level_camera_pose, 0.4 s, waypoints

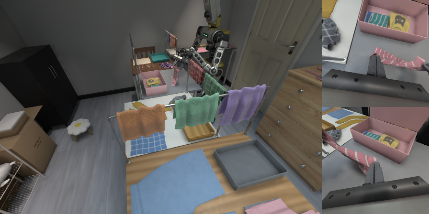R 113 638 1544, -59 57 -58, -78 -22 58, 2. L 170 602 1349, -54 84 -11, -21 0 98, 1. Base. Camera 1583, -4 64 77, 100 6 0
R528659636441557442422478558002 L543650587446584489479500598001 B500500500

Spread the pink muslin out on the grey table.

R534664638442564450424481562003 L548655588451587489479500598000
